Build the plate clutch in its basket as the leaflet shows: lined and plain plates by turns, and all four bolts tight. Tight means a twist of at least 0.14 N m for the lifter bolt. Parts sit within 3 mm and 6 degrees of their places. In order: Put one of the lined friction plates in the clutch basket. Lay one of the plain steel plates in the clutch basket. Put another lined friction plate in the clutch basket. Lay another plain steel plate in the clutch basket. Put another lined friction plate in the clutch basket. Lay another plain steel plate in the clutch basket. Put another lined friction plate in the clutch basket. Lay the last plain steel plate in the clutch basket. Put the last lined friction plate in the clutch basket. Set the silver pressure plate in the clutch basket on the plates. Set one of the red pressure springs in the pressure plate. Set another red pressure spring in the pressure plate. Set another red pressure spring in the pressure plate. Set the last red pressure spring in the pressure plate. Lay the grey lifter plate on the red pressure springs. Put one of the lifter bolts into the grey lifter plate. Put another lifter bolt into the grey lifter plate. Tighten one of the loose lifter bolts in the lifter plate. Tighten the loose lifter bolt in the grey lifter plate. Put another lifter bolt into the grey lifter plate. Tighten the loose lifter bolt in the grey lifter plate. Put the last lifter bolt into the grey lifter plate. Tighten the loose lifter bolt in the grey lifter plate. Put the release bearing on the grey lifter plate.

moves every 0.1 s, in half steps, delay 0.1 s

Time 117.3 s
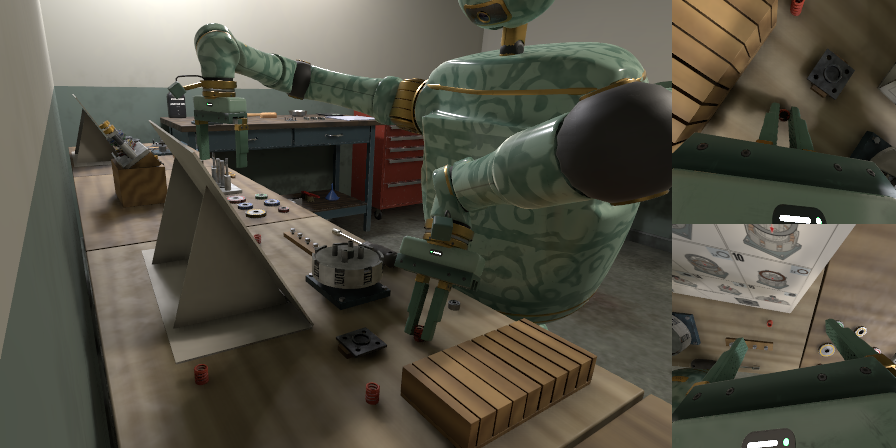C518 R442540472500600500421500561110e476499535 L531584382473589462419500558015e557510335

L498468503500504500500
L491450520500522500500
L478440538500542500500e501476503
L472434548500552500500e501480503
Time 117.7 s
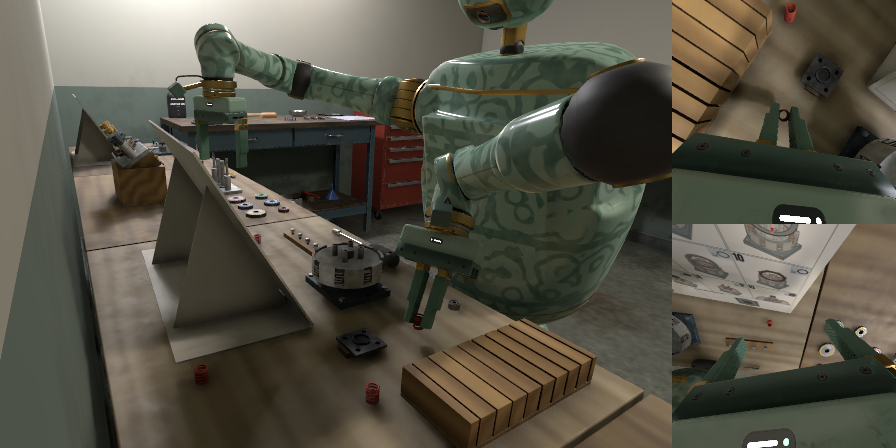C518 R442540472500600500421500561110e476499535 L531578383471589464423500563015e557505335

L471436550498554499500e501482498
L470440552500554500500e501488503
L470448556500554500500e497498501
L469458558500554500500e492512507
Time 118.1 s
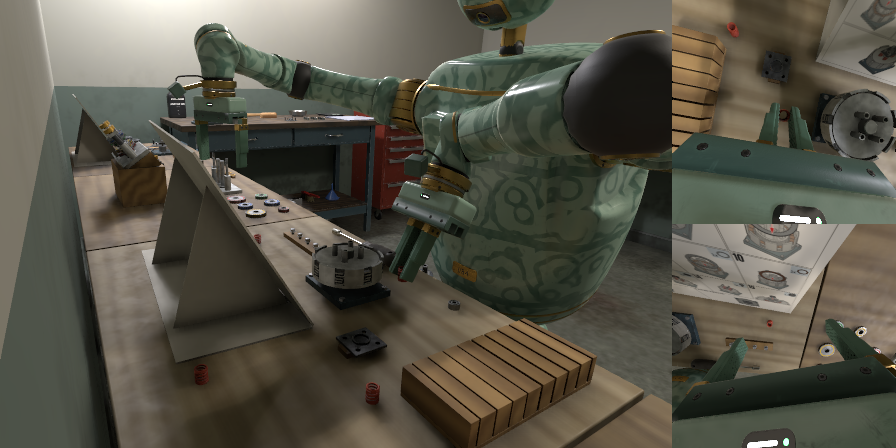C518 R442540472500600500421500561110e476499535 L525565394460589478452501588015e557501336

L467470562500554500500
L465482565502552501500
L465492568502554501500
L463502571500554500500
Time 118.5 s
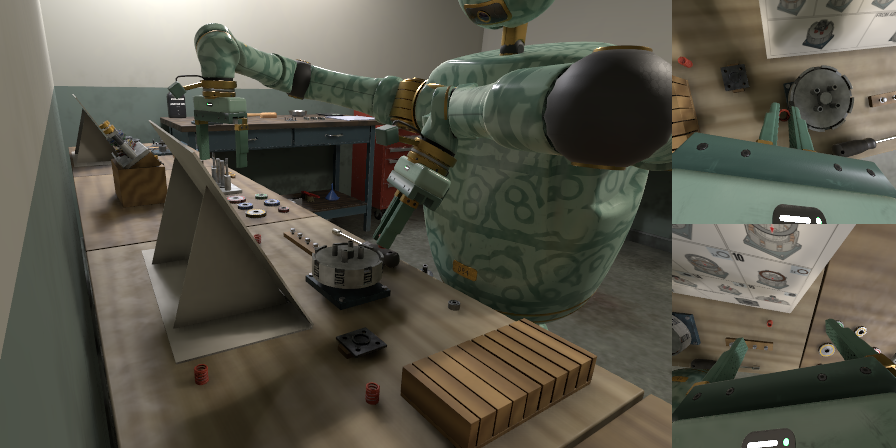C518 R442540472500600500421500561110e476499535 L518558407454589495489501599015e554504338

L465510568500550500500
L477518547502532501500
L493524519
L502518501502502501500
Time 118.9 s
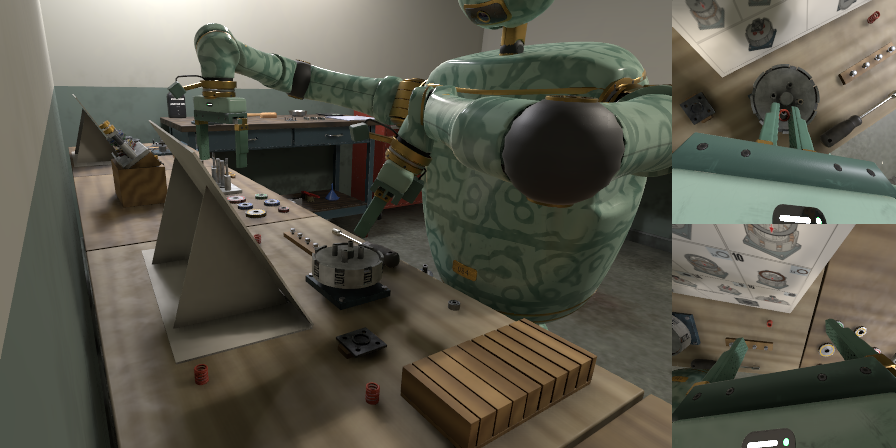C518 R442540472500600500421500561110e476499535 L512560420455589510522500597015e549513343

hold
hold
hold
hold
